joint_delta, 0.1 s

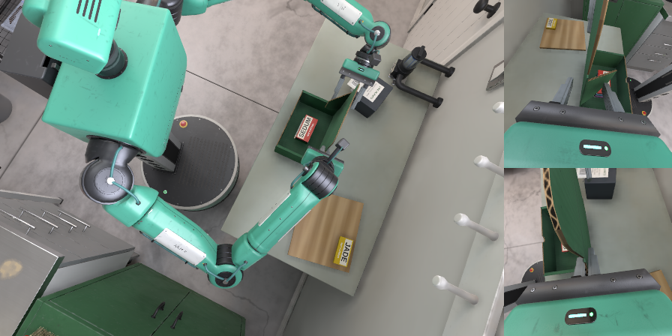R joints 56 26 -50 102 -107 79 -17, 612 -8 172, 16 61 -77, 97 -24 1, 3. L joints 71 44 -71 78 -51 76 -79, 648 170 171, -19 -81 -56, -97 24 -2, 58. Torso joints 673. Base. Camera 433 -272 1046, -4 18 -98, 98 21 0

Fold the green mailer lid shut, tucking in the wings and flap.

R500500500501499500502497 L500494499505496490508489 B500500500
